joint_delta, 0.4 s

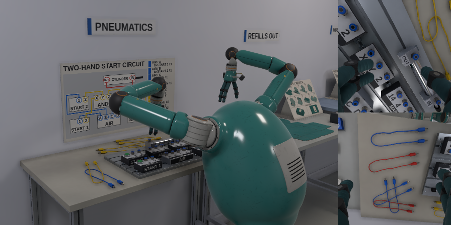R joints 66 128 -13 115 133 -102 -58, 320 -376 1110, 0 0 -100, 0 100 0, 126, tips 0 -75 146, 12 74 147, -12 74 147. L joints 122 54 -70 109 -84 93 41, 479 59 985, 18 -2 -98, 74 -66 14, 72, tips 0 50 146, 12 -39 141, -12 -39 141. Torso joints 392. Base. Camera -710 1297 1489, 64 -73 -24, -75 -66 2

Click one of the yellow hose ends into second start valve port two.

R500500500501499500500500 L472602482564438447760468t500484486i500518489m500518489
